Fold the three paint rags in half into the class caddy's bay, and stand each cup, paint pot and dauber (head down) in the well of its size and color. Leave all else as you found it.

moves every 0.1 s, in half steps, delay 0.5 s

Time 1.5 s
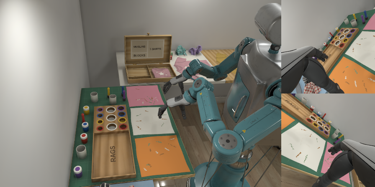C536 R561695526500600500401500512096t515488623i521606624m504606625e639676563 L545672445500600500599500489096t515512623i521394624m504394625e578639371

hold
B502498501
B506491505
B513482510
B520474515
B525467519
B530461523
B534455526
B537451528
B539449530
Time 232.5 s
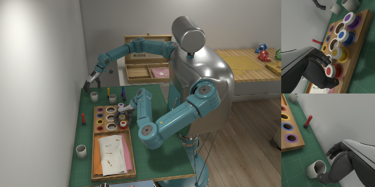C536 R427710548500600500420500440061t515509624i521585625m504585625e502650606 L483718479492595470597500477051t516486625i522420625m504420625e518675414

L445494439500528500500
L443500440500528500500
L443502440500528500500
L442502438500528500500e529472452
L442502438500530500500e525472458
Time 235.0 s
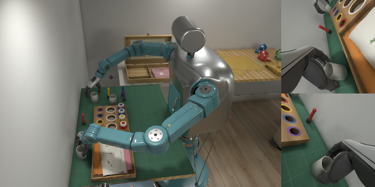C536 R427721548500600500420500440061t515509624i521585625m504585625e502655604 L432721430474595484551500414061t515491625i522415625m504416625e522661396

Rt500505500i500495500m500495500 Lt500496500i500505500m500505500
Rt500504500i500495500m500495500 Lt500496500i500505500m500505500
Ri500495500m500495500 Lt500496500i500505500m500505500
Rt500504500i500495500m500495500 Lt500496500i500505500m500505500
Rt500499500i500495500m500495500 Lt500496500i500505500m500505500
Rt500501500i500499500m500499500 Lt500501500i500501500m500505500
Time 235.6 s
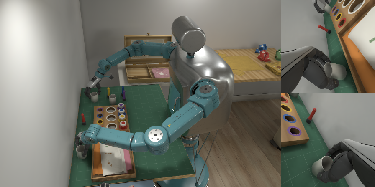C536 R427721548500600500420500440051t515515624i521580625m504580625e502655604 L432721430474595484551500414052t515487625i521420625m504420625e522662396

Rt500506499i500497499m500499499 Lt500496499i500502499m500501499
Rt500510499i500497499 Lt500491499i499504499m500501499
hold
Ri500495499m500497499 Lt500491499i500505500m500503500
hold
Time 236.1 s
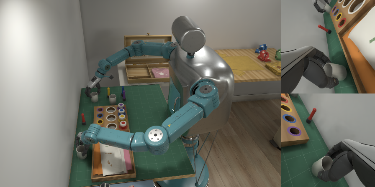C536 R427720548500600500420500440044t515516625i521574626m504574626e502655604 L432721430474595484551500414043t515484625i522426626m504427626e522662396

Rt501507499 Li500506499m501504499
hold
hold
R500490500 L500488500
R500480500 L500476500
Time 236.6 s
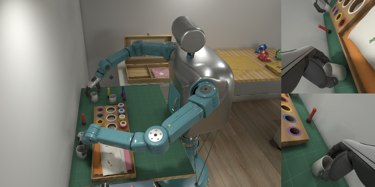C536 R427721548500600500420500440042t515518624i522575625m504575625e502655604 L432721430474595484551500414042t515483625i521426625m504426626e522662396

R500468500 L500462500e500476489
R502458499 L501452502e501470487
R503446497 L505438506500498500500e503468483
R508440492 L513436518500496500500e505468482
R519448483500496500500 L525452537500490500500
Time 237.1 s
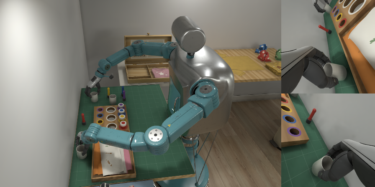C536 R427719548500600500420500440042t515518624i522575625m504575625e502655604 L432719430474595484551500414041t515483624i521426625m504427625e522661396

R533464470499494498500 L537474554502486499500
R541482460499492498500 L544492564502484499500
R545492454500492500500 L545498566500482500500
R547500453500492500500e500494500 L544500568500482500500
R549502452502490499500 L543498566502482499500
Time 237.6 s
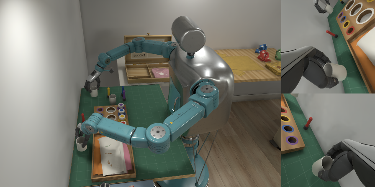C536 R428707547499600500420499440042t515518624i522575625m504575625e503650607 L434705432474595483553500415041t515483624i521426625m504427625e523654392

R549500452500490500500 L545500566502482499500
R549500452500492500500 L545502566500482500500
R547500453499492498500 L545502566500482500500
R547500453499490498500 L545500566502482499500t502491499
R548502455500490500500 L545500566502482499500
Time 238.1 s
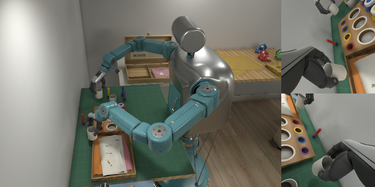C536 R439703536500600500425500434042t515518624i522575625m504575625e503648608 L445703449476595480565500424041t515483624i521426625m504427625e524652390

R546504455500492500500 L544502564499482498500
R539512461500492500500 L539508557499484498500
R530520469 L530516548500488500500e480512539
R519528483 L519528529500494500500
R508532494499498498500 L508534514500498500500
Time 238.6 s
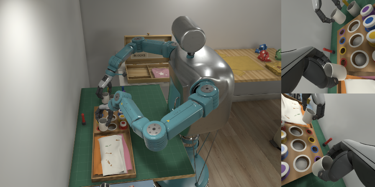C536 R452703523500600500431500428042t515518624i522575625m504575625e502649606 L457703466480595477577501436041t516483625i521426625m504427625e520655396

R501526497 L503532503
R500520500500500500500 L501522502
L500512500t499491499m500502500
hold
R498500501
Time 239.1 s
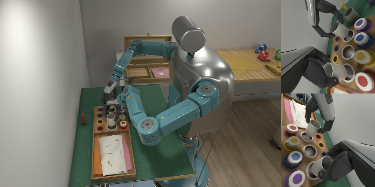C536 R460708515500600500434500425042t516518624i522575625m504575625e500652602 L465708478483595474583500445042t516483625i521426625m504427625e515659406

hold
hold
hold
R499502498 L499500498
R499504498 L499504498
